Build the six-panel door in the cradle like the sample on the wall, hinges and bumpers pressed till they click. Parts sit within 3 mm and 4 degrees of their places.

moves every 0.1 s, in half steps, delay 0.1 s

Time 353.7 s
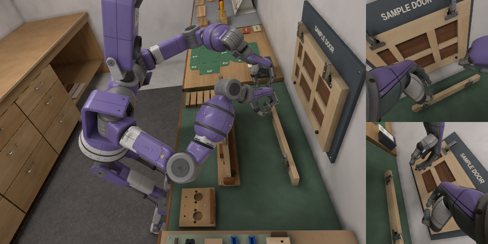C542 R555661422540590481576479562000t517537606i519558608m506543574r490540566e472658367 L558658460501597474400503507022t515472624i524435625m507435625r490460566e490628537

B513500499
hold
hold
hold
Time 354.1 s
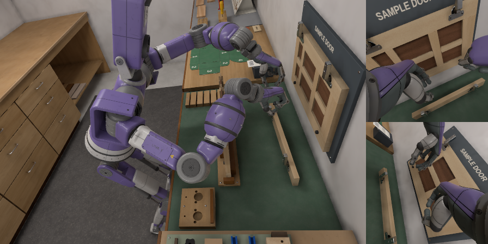C542 R560660421540590481576479562000t517537606i519558608m506543574r490540566e480658366 L563657459501597474400503508022t515472624i524435625m507435625r490460566e498628536

hold
hold
hold
hold
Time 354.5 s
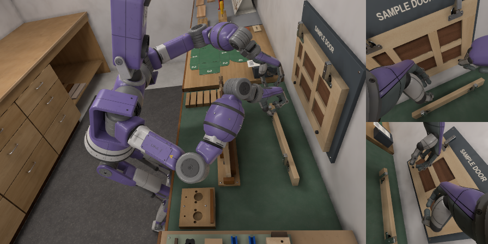C542 R560661421540590481576479562000t517537606i519558608m506543574r490540566e480658366 L563657459501597474400503507022t515472624i524435625m507435625r490460566e498628536

hold
hold
Rt500500501i500501502
Rt500494507i499508509m500501508
Rt500478517i497525517m499510530
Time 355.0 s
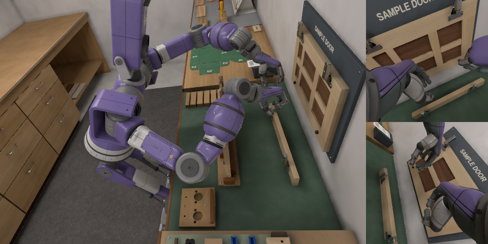C542 R560661421540590481576479562000t517537606i519559608m506543574r490540566e480658366 L563657459501597474400503507022t515472624i524435625m507435625r490460566e498628536

Rt501465517i503540515m499538547
Rt500462510i504537505m500559540
Rt498473501i505521498m501546520
Rt497485498i504507498m501527503
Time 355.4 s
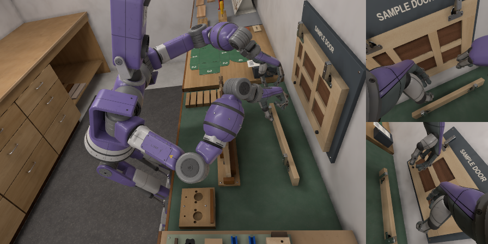C542 R560661421540590481576479562070t518503625i520599626m505577622r490540566e480658366 L563657459501597474400503507022t515472624i524435625m507435625r490460566e498628536

Rm501511499
Rt499497499
hold
R497502497501502502500t500504501i500495501m500494500 L501504504t500505500i500495500m499495500
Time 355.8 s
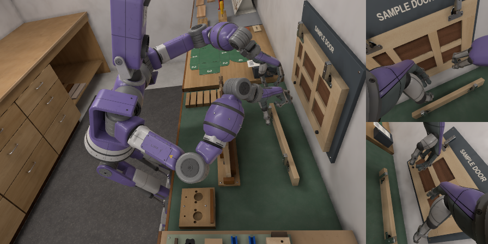C542 R560661421540590481576479562096t515488623i524606624m506605625r490540566e480658366 L563657459501597474400503507022t515472624i524435625m507435625r490460566e498628536

R494508487507504505500t500510501i500489501m500488500 L505512512496500501500t500511500i500490500m499489500
R485518473515508511500t500515501i500488500m500487500 L508526522491498502500t500510500m500490500
R472532455523512517500t500513500i500489500m500487500 L514540535489498502500
R463542442528516521500t500512500i500488500m500488500 L518552545489498502500
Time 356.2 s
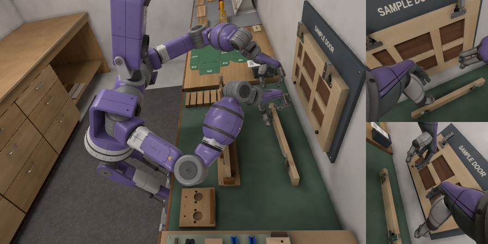C542 R558663418536592485579479558082t515498624i524595625m506595625r490540566e478659364 L564660461501596471400503507039t515480624i524426625m506426625r490460566e497630538

R461554430532522525500t500513500i500487500m500488500 L520562557489498502500
R470562428535524528500t500512500i500488500m500489500 L521568561491500502500
R492566433535526525500t500507500i500498500m500498500 L522572563494500502500
R519570439534530524500t500499500i500499500m500499500 L525576563494498502500e479528528
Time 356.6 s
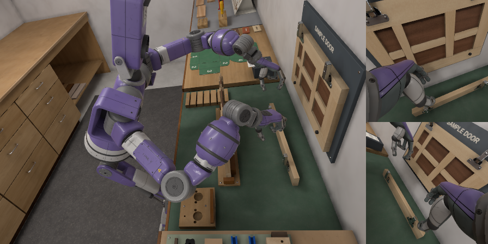C542 R550676403516599506591483538049t515515624i523579625m506579625r490540566e464667353 L569675474499593463400501506043t515482624i524425625m507424625r490460566e492641548

R542572445532532522500t500502500i500497500m500497500 L524578561496498501500
R560568453533532519500t500510498i500493499m500494499r500501499 L520576557496500501500
R573568459531534518500t500501500i500499500m500499500r500501500 L519578555496500501500
R573570466529532515500t500504500i500498500m500498500 L517578544494500500500
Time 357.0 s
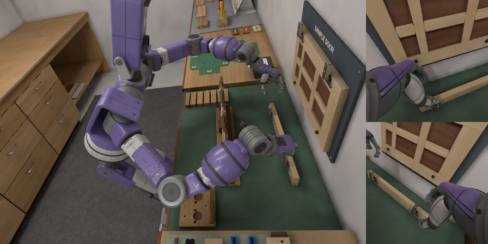C542 R559691392503595530599493512040t515520624i523575625m506575624r490540566e466671358 L573692487498592460400500505043t515482624i524425625m507424625r490460566e488648552

R558572476520526511500t500497501i500501501m500501501r500500501 L511572528
R538566486511516506500 L505560512498498501500
R519552494504508502500 L500544503
R507532499 L500526500
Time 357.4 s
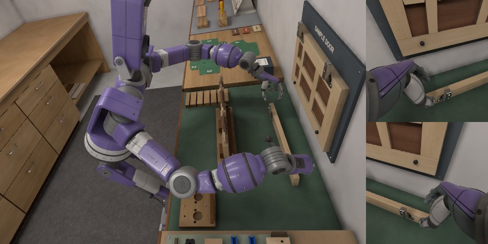C542 R570704389501591542600500496042t515519624i524576626m506576625r490541566e471673365 L575705492498591458400500505043t515482624i524425625m507424625r490460566e487653551

R500516500 L500512500
R500504500
hold
hold
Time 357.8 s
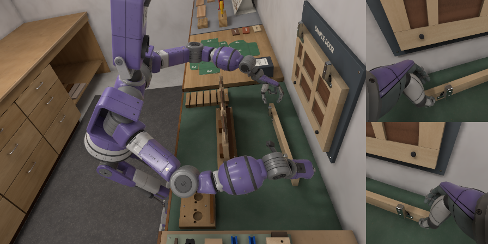C542 R570709388502591542600500495043t515518625i524576626m506576625r490541566e471674366 L575708492498591458400500505043t515482624i524425625m507424625r490460566e487655551

hold
R500508500t500505500i500494500m500495500 L500508500t500495500i500504500m500504500
R502520499 L500520503m500505500
R502530499t500505500i500493500m500495500 L501530504499500498500t500495500i500504500m500505500
R503534500t500505500i500493500m500495500 L503536503t500496500i500504500m500505500e500510494
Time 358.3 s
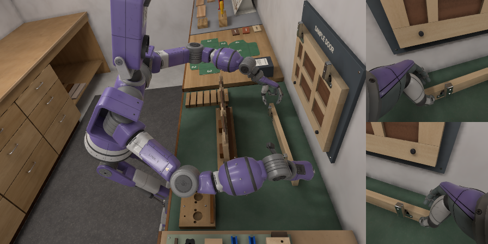C542 R571711388502591542600500495034t515522625i524571626m506572625r490541566e471675366 L575711492498591458400500505036t515478624i524428625m507428625r490460566e487656550

R503530503t500504500i500493500m500495500 L502530499t500496500i500504500m500505500
R501520504t500504500i500493500m500495500 L500520494t500496500i500504500m500505500
R500510503t500505500i500493500m500495500 L499510496t500496500i500504500m500505500
Rt500505500i500498499m500495500 Lt500496500i500504500m500505500
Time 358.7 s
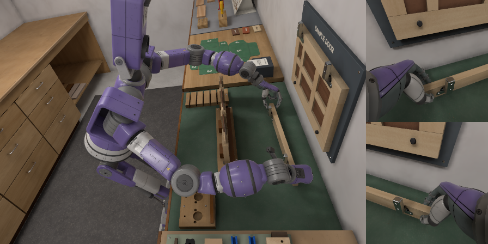C542 R571717389502591542600500495023t515527625i524563626m506566625r490541566e471677368 L576717492499590457400501505026t515474624i524433625m507434625r490460566e487658549

Rt500505500i500500499m500495500 Lt500496500i500504500m500505500
Rt499500500m500495500 Lt500496500i500504500m500505500
Rt500506498i499495499m500497499r500500499 Lt500496500i500504500m499500500
Rt501518494i499490497m499492496r500500497 Lt500501500i500504501
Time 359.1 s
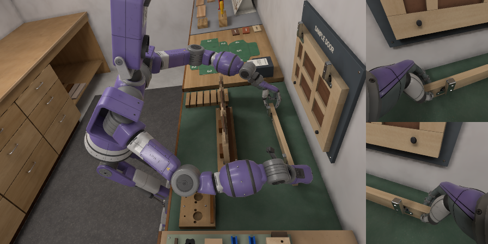C542 R571717389502591542600500495018t515529625i524562625m506562626r490541566e471677368 L576717492499590457400501505018t515471625i524438625m507438626r490460566e487658549

Rt503529488i498485495m499488493 Lt500498499i499500500m500502499
Rt503531487i498484494m499486493r500500497 Lt501487496i499505498m500508497r500500499
Rr500500497 Lt502475492i498510496m500513495r500500497
Ri497484494 Lt503468487i498515494m499515493
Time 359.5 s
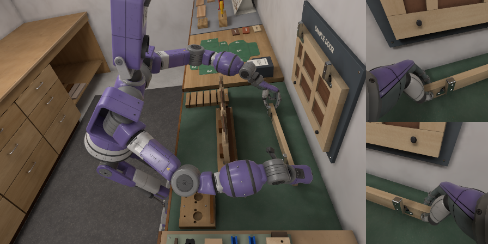C542 R571717389502591542600500495014t515532624i525561625m506561625r490541563e471677368 L576717492499590457400501505016t515470624i523439625m506439625r490460566e487658549

Rr500500497 Lm499515493r500500497
Rr500500497 Lm499516493r500500497
hold
R500498500r500501497 Lr500500497
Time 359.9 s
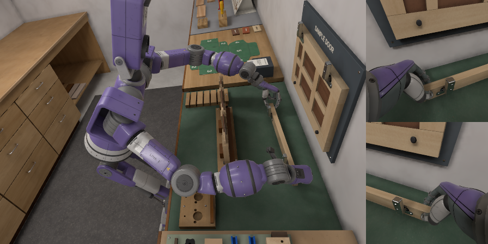C542 R571717389502591542600500495014t515532624i524561625m506561625r490541559e471677368 L576717492499590457400501505014t515468624i524439625m507439625r490460561e487658549

hold
Lr500499497
Rr500501499
hold
R500490500 L500492500r500499498
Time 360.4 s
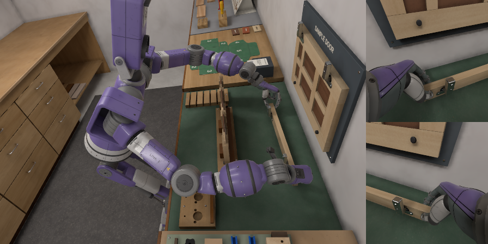C542 R571717389502591542600500495014t515532624i524561625m506561625r490542556e471677368 L576717492499591458400501505014t515468624i524439625m507439625r490459558e487658549

R500474500 L500478500
R499454498 L498454501
R497432500e500474479 L496430501
R494414500500498500500 L496412501
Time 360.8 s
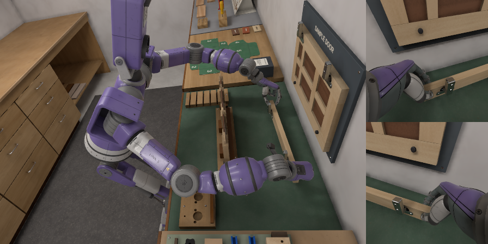C542 R571708389502591542600500495014t515532624i524561625m506561625r490542556e471674366 L575708492499591457400501504014t515468624i524439625m507439625r490458556e487654551

R492404499 L493404501
R492398499 L493398501
R493398501 L491398502e498456513
R493396501 L493396501e498454510
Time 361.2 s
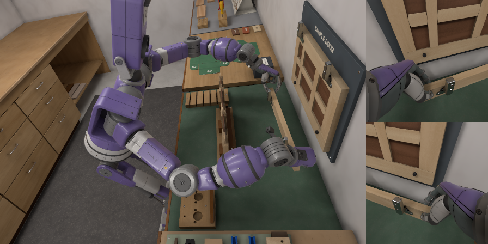C542 R569689389502591542600500496014t515532624i524561625m506561625r490542556e472668363 L574690492499590457400501504014t515468624i524439625m507439625r490458556e486648554

R493398501 L493398501e500456506
R490398501 L490398501e501454504
R486400502 L486400502
R474402504 L474402504
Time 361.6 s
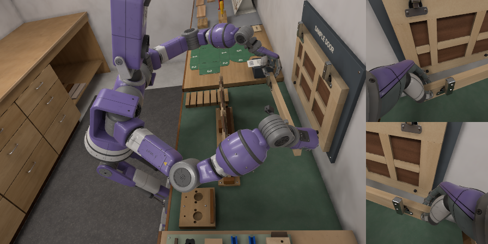C542 R567665389502591542600500496014t515532624i524561625m506561625r490542556e476657361 L572665492499590457400501504014t515468624i524439625m507439625r490458556e486636556

R461408507t504529488i496483493r500501499 L461408507500502500500
R443422510500500500500 L445422510
R425436514 L428436515
R411456516500500500500 L415456518
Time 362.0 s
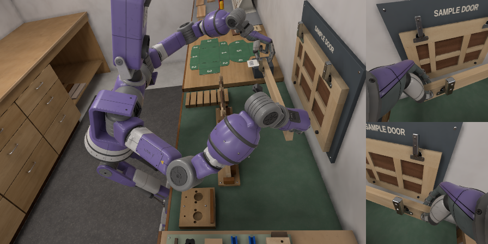C542 R555648391503591542600499495014t515532624i523561625m506561625r490543555e474652356 L560648494499591458400501505014t515468624i524439625m507439625r490458556e481631561

R402474518500502500500e451508458 L406474520500502500500e442490550
R401490520e445510458 L404490520e437494549
R398496519 L404496520e433500548
R398500519 L404500520500502503500
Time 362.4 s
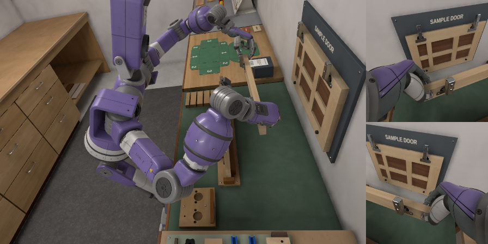C542 R536644395504591542600498494014t515532624i523561625m506561625r490543555e465653349 L542644498499591458400502505014t515468624i524439625m507439625r490458556e471629569

R398500519501500502500 L402498521
R405504519 L408502519500502500500
R414510516 L418512518500502500500
R435520514 L440520513
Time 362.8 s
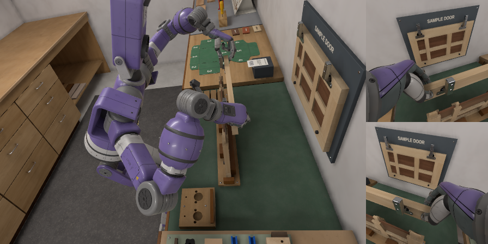C542 R515645399504591542600498494014t515532624i523561625m506561625r490543555e453655342 L522645502499591458400502506014t515468624i524439625m507439625r490458556e455631578

R467528507 L470526508
R491524502501500502500 L491524502500502503500
hold
L500502500
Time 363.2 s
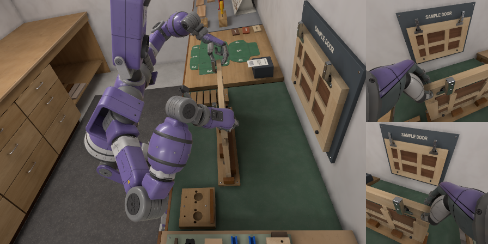C542 R508649400504590542600499494014t515532624i522561625m506561625r490543555e445656339 L515649504498591458400501507014t515468624i524439625m507439625r490458556e446632581

hold
L500500500t504471488m499517492r500499500
hold
hold
hold
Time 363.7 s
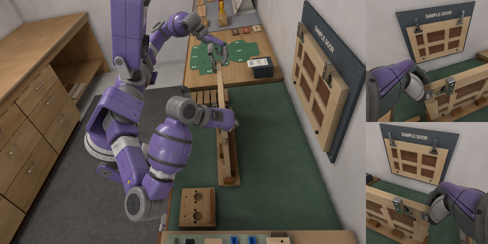C542 R509649400504590542600499494014t515532624i522561625m506561625r490543555e445656339 L516650504498591458400501507014t516468624i524439625m508439625r490457556e446632581

R500500500
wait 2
R500502500500502503500 L503500500500502503500
R500506503501502504500 L504502502
R501508502 L503508500
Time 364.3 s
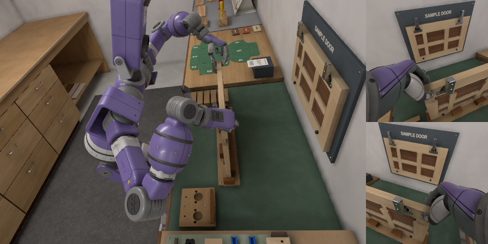C542 R508650400503590542600500493014t515532624i522561625m506561625r490543555e445656339 L516650504496591458400500508014t516468624i524439625m508439625r490457556e447632581

R500510500 L500510500
R497510500t503529488 L499510498
R498510501 L500510500
R500512500 L500510500
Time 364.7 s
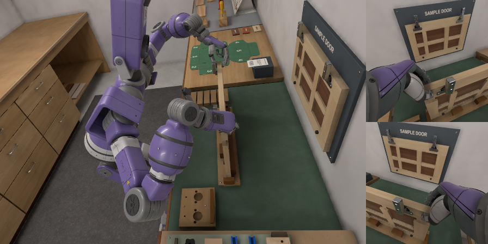C542 R508652401502590543600501493014t514532624i522561625m506561625r490543555e444657338 L516652504496591458400499508014t516468624i524439625m508439625r490457556e447633581

R500512500 L500510500
R500510500 L500510500
R500510500 L500510500
R500510500 L500510500
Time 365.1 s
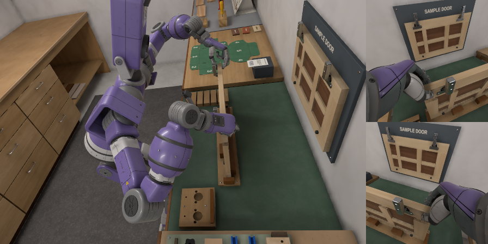C542 R509655401502590543600501493014t514532624i522561625m506561625r490543555e442658338 L516655504496591458400499508014t516468624i524439625m508439625r490457556e446633581

R500510500 L500510500
R500510500 L500510500i498513495m497517491
R498512501 L500510500
R498510501 L500510500
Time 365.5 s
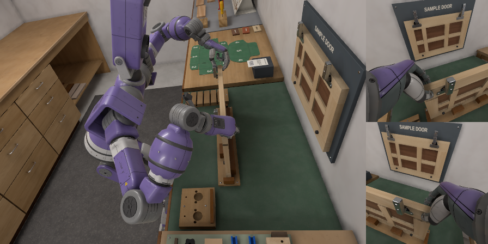C542 R509657401502590543600501493014t514532624i522561625m506561625r490543555e441659338 L516657504496591458400500508014t516468624i524439625m507439625r490457556e445633581

R500510500 L498510501
R500510500 L498510501
R500510500 L500510500
R499508498 L500508500
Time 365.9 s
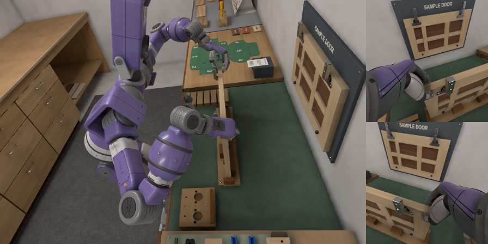C542 R509659401503590543600501493014t514532624i522561625m506561625r490543555e439660338 L516659504496591458400500508014t516468624i524439625m507439625r490457556e444634581

hold
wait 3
R500502500500500500500t502519494i499488496m500491496 L500504500t501480493i499509497m499511495
R500498500t500505499i500497499m500498499 L500500500500500500500t500495499i500502499m500503499
Rt500499500i500501500m500501500 Lt500501500i500499500m500499500
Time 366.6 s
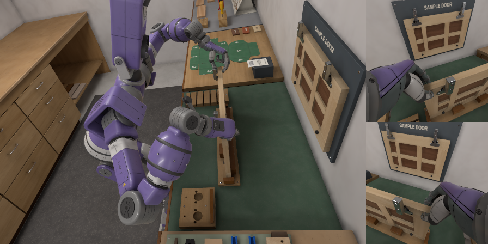C542 R508659401503590543600500493014t515532624i523561625m506561625r490543555e439660338 L516659504496591458400500508014t516468624i524439625m507439625r490457556e444634582

Rt500499500i499502500m500502500 Lt500501500i500498500m500499500
Rt500499500i499502500m500502500 Lt500501500i500498500m500498500
R502496499t500498500i500502500m500502500 L500498500t500502500i500498500m500498500
R500486494t500493500i500506500m500506500r500499503 L500488506t500506500i500494500m500493500r500501502
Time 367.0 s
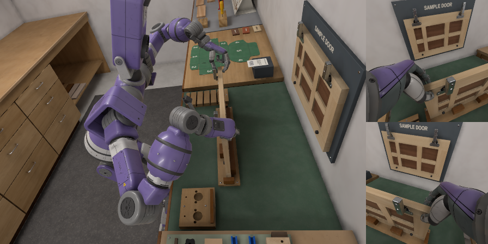C542 R508659401503590543600500493019t515529624i522563625m506563625r490543555e439660338 L516659504497590458400500508019t516471625i525437625m507437625r490457556e444634582

R498476489t500491500i501509500m500509500r500499505 L502474511t499509500i499490500m500490500r500501505
R498464483r500499505 L502464517i499492500r500501505
R497454479r500499505 L500454521r500501506
R489446481r500499505 L491446521m499499500r500501505
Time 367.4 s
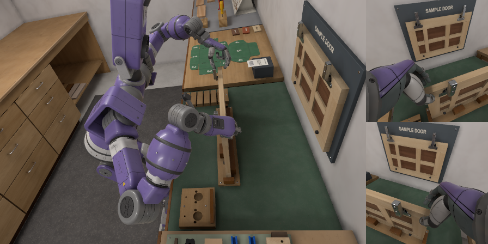C542 R508654398503590543600500493035t515521624i523571625m506572625r490542560e440658337 L516654506497590458400500508036t515479625i524428625m507428625r490458560e444633582

R477438486r500499504 L479438518r500501504
R465438493r500499503 L465438512
R459446501 L460446506
R464462504 L466462500
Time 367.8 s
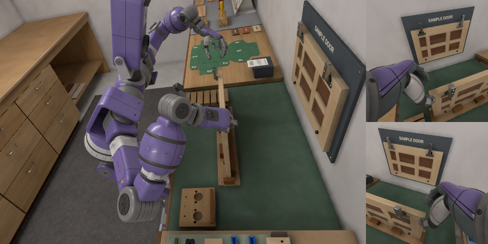C542 R503640395503590543600500493038t514520624i523573625m506573625r490541565e441650336 L511640510497590458400500508039t515480625i524427625m506427626r490459565e441631582

R477474504 L476474500
R490488504 L489488499
hold
R500500500
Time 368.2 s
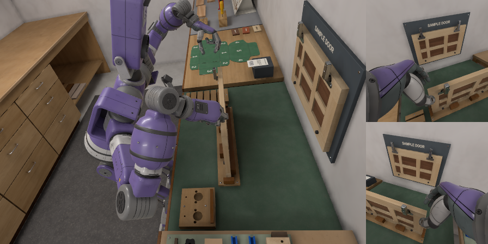C542 R498636396503590543600500493038t515520624i523573625m506573625r490540566e441647335 L506636510497591458400500508039t515480625i524427625m506427626r490459565e441631582

hold
hold
hold
hold
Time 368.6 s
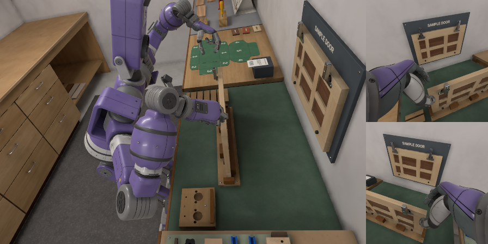C542 R498635396503590543600500493038t515520624i523573625m506573625r490540566e441647335 L506636510497590458400500508039t515480625i524427625m506427626r490459565e441631582

hold
hold
hold
hold
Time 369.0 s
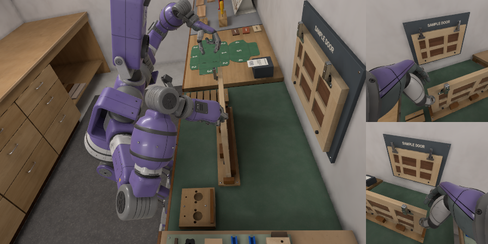C542 R498635396503590543600500493038t515520624i523573625m506573625r490540566e441647335 L506636510497590458400500508039t515480625i524427625m506427626r490459565e441631582

done
